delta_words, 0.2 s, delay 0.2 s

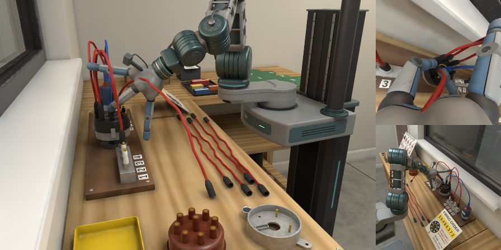R -208 268 862, -80 59 8, 14 6 99, 13, tips 0 -17 158, 124 0 138, 0 16 158, -124 0 138. Base. Camera 1283, -1 36 93, 100 2 0

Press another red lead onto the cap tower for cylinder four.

R right 0 close 13t500516492i492500507m500479487r508500507 B500500500
